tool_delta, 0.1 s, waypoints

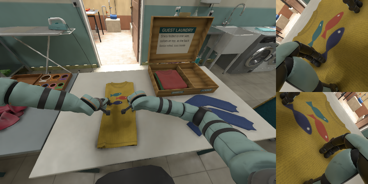R -31 499 330, 0 100 0, -34 -1 94, 59, tips 13 4 105, 18 75 105, 3 75 105. L -178 499 310, 0 100 0, -8 0 -100, 47, tips 13 -12 104, 17 -71 106, 4 -72 105. Base. Head -9 37. Camera 1314, 2 74 67, 100 -3 0

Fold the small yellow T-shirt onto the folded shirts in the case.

R500500504500500500491t500505500i500495500m500495500 L500500503500500500453t504461486i500528493m500518497 B500500500 E500500
